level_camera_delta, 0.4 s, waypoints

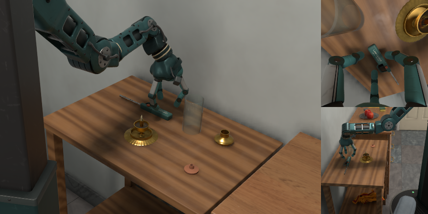R 48 758 1296, 1 100 1, -98 0 18, 58, tips 0 -37 152, 32 19 152, -32 19 152. Base. Camera 812, 2 52 86, 100 -5 0

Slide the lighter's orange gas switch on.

R501536500499497501499t500500500i500500500m500500500 B500500500
